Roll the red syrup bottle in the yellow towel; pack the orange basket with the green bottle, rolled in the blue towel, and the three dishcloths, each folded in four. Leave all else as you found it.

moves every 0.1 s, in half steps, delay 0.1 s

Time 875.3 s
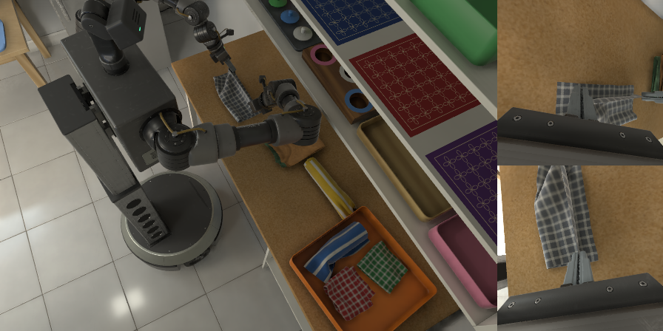C564 R510822476469588536585509551002e542730397 L488820525552584485531465412002e399743564

R502502501
hold
hold
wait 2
R495494496501500498500 L496494499503500502500
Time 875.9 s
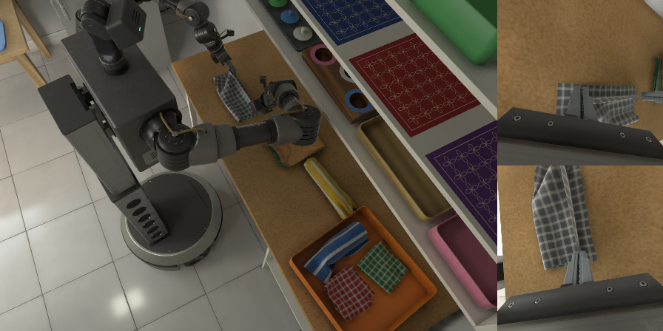C564 R510823476470588536586509551002e542731397 L488821525552584485531465412002e399744564

R490488493 L488488496504500505500
R483480490502500497500 L482480491504502508500
R478476486502502494500 L477476488506502512500
R472472484502502494500e506480489 L474472485508502513500
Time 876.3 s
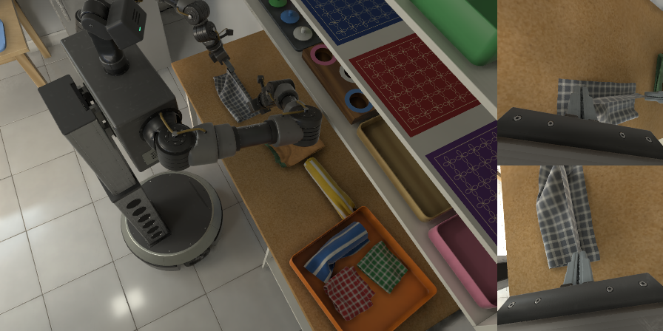C564 R508820475471588537586506551002e542730396 L486818524549586486532468411002e400742564

R470470483502502494500e505476494 L469474482508502516500
R469472482502502494500 L463476482510502517500
R467478480503502492500 L463480482510502517500e535464496
R466482482504502491500 L463484482508504516500
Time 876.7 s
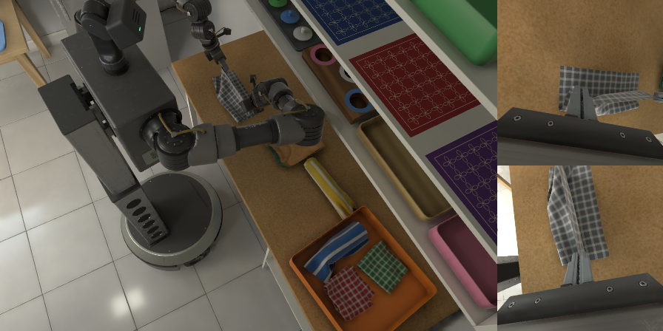C564 R501814471477589540587500549002e544725394 L478813520538592492534478408002e406734564

R466484482503500490500 L462486481508506516500
R466486479503500490500 L462488481510504517500
R466488479503500490500 L462490481510504517500
R463494480503500490500 L460496480508506516500
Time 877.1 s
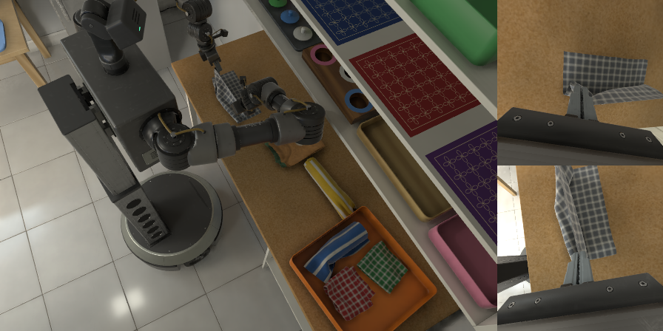C564 R495811467483589542587494549002e544724394 L472810517529596496533486407002e411730564

R463500480504500488500 L458500479508506513500e532478487
R463506480503500490500 L460506480509506512500e538470486
R466510479503500490500 L463510482508506509500e537466488
R473510482502500491500 L472512484507506508500e531480488
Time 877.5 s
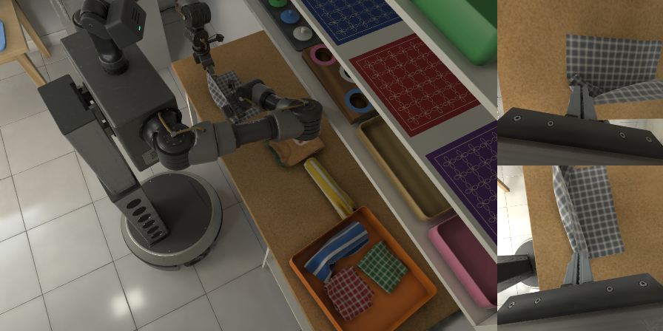C564 R488812463490589544586486549002e542725398 L463811513520598501530494405002e418726561

R481508488502500494500 L478510489504504505500e520482493
R489506494 L488506493e511490496
Le502498497
hold
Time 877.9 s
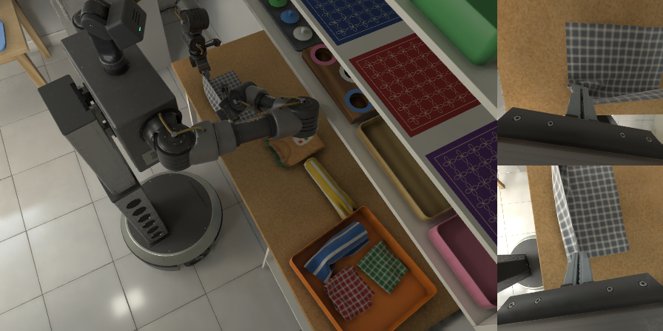C564 R484813461493589545586483548002e541727402 L460813511518598502528497404002e422722559

hold
hold
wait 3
R502492501499500502500 L499492502500500503500
R504484501498500503500 L502484501501498506500
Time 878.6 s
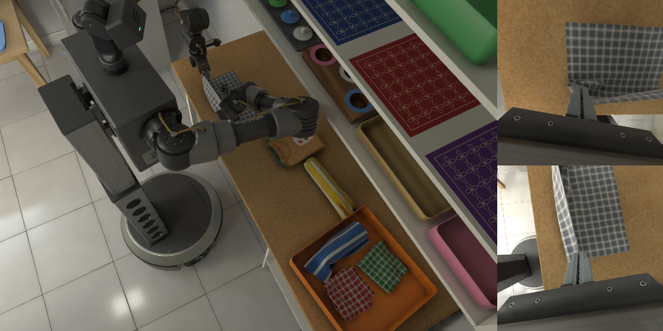C564 R484813461493589545586483548002e541727402 L460813511518598502528497404002e422722559

R508474503498500506500 L505474504501498508500e520458490
R509472504497500508500 L506470505502496511500e526444485
R512474507497502510500 L510472507502496514500e528446483
R516480509497502510500 L514478508502494517500e530466480
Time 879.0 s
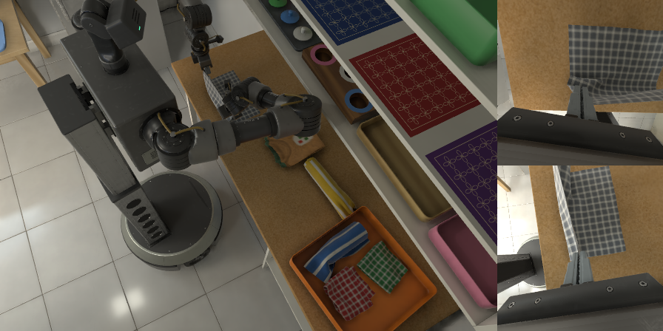C564 R486808462489590543587488549002e542723400 L461807512511599503530500405002e426715558

R522490511496500512500 L519488512506492515500e533480480
R528496516496498512500 L525496516509492512500e536484475
R531500518495500514500 L528502519510490510500e540480470
R534504518496500512500 L530504520511490508500e540476467
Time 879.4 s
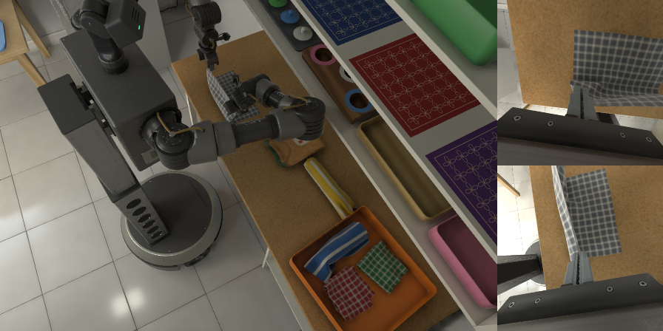C564 R491807465480589540587498549002e544720395 L466806515501600509535508407002e434709552

R536500519496500512500 L532500521511490508500e540480467
R534504518496500512500 L529504522511490508500e536494469
R533508520494500511500 L527510520511488508500e534506471
R531518518496500509500 L526520519511488506500e532514471
